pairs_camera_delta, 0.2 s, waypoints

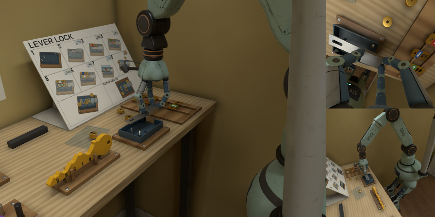R -32 -12 910, -2 92 39, 63 -29 72, 35, tips 0 -50 146, 8 8 146, -12 9 147. Base. Camera 442, 0 -91 -42

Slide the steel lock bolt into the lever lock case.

position x=-2 y=+7 z=+2 rotation rx=+0.2 ry=-2.4 rz=-1.4 grip=-15 thumb thumb_x=+0 thumb_y=+21 thumb_z=-4 index index_x=-4 index_y=-14 index_z=-6 middle middle_x=+4 middle_y=-12 middle_z=-5 | base forward=+0 left=+0 turn_left=+0.0
